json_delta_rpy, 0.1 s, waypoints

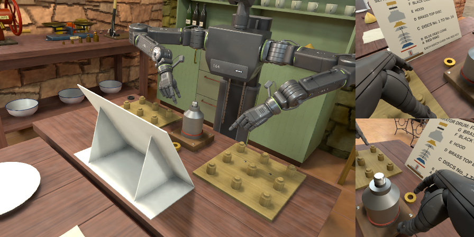R 463 -77 929, -17 48 -86, 94 33 0, 39, tips 12 4 105, 13 75 106, 5 36 62, -9 34 55, -18 33 49. L 497 215 920, -19 -50 -84, -94 35 0, 59, tips 13 9 104, 12 -88 104, 5 -37 62, -8 -34 55, -18 -33 50. Base. Camera 1342 441 1346, -78 -45 -45, -53 84 8

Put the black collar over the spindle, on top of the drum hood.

{"right": {"position": {"x": -32.0, "y": -93.4, "z": -20.9}, "rotation": {"roll": 1.4, "pitch": 0.7, "yaw": 0.2}, "grip": 0.48, "thumb": {"thumb_x": -0.1, "thumb_y": 0.0, "thumb_z": 0.0}, "index": {"index_x": 0.2, "index_y": 0.0, "index_z": 0.0}, "middle": {"middle_x": 0.0, "middle_y": 0.0, "middle_z": 0.1}, "ring": {"ring_x": -0.1, "ring_y": 0.1, "ring_z": -0.6}, "little": {"little_x": 0.4, "little_y": 0.0, "little_z": 0.2}}, "left": {"position": {"x": 0.5, "y": -0.5, "z": 0.0}, "thumb": {"thumb_x": 0.0, "thumb_y": 0.1, "thumb_z": 0.0}, "index": {"index_x": 0.0, "index_y": 0.0, "index_z": 0.1}, "middle": {"middle_x": 0.0, "middle_y": -0.1, "middle_z": -0.2}, "ring": {"ring_x": 0.0, "ring_y": 0.0, "ring_z": 0.2}, "little": {"little_x": 0.5, "little_y": 0.0, "little_z": -0.5}}, "base": {"forward": -0.2, "left": 0.3, "turn_left": 0.0}}
